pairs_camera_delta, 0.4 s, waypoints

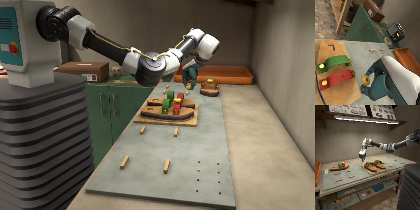R 147 -87 1220, 1 94 33, -52 -28 81, 14, tips 15 27 124, 15 67 125, 6 45 63, -10 43 56, -22 42 51. Base. Camera 429, -1 -94 -33

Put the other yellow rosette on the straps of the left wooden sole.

position x=-24 y=-7 z=-27 rotation rx=-0.4 ry=-16.9 rz=-5.4 grip=-14 thumb thumb_x=+1 thumb_y=+10 thumb_z=-1 index index_x=+1 index_y=-10 index_z=-2 middle middle_x=+0 middle_y=+0 middle_z=+0 ring ring_x=+0 ring_y=+0 ring_z=+0 little little_x=+1 little_y=-1 little_z=+0 | base forward=+0 left=+0 turn_left=+0.0
